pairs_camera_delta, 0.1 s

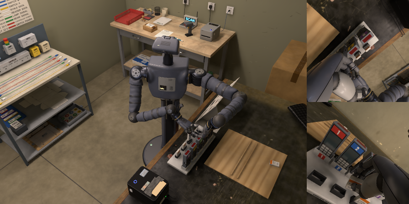R 259 224 1839, 24 84 48, 77 14 -62, 7, tips 15 34 124, 24 56 125, 6 56 125, -10 43 56, -22 42 51. L 250 173 1617, -70 -15 70, -26 -85 -45, 29, tips 15 -16 124, 15 -77 126, 6 -44 74, -10 -40 66, -21 -40 59. Base. Camera 2362, -4 -75 -66

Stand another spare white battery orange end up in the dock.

R: position x=+5 y=+4 z=+9 rotation rx=+2.9 ry=+0.5 rz=+0.5 grip=-7 thumb thumb_x=+3 thumb_y=+18 thumb_z=-7 index index_x=-2 index_y=-8 index_z=-3 middle middle_x=-1 middle_y=-8 middle_z=-4 ring ring_x=+0 ring_y=-1 ring_z=+1 little little_x=+0 little_y=+0 little_z=+0 | L: position x=-1 y=+0 z=+0 rotation rx=+0.1 ry=-0.1 rz=-0.1 thumb thumb_x=+0 thumb_y=-1 thumb_z=+0 index index_x=+0 index_y=+0 index_z=+0 middle middle_x=+0 middle_y=+0 middle_z=+0 ring ring_x=+0 ring_y=+0 ring_z=+0 little little_x=+0 little_y=+0 little_z=+0 | base forward=+0 left=+0 turn_left=+0.0
